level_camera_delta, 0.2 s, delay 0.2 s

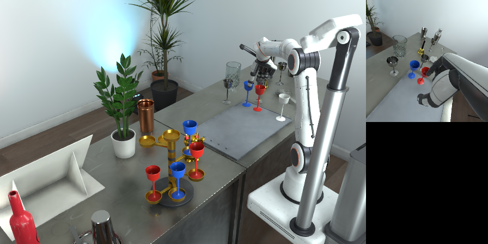R 395 877 1848, -22 97 13, 60 3 80, 47, tips 21 19 177, 21 114 178, 9 62 105, -14 57 94, -31 55 85. Base. Camera 1115, 0 53 85, 100 0 0

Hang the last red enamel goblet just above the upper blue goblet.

R548528579502505499501t500500500i500500500m500500499r500500500l500500500 B500500500
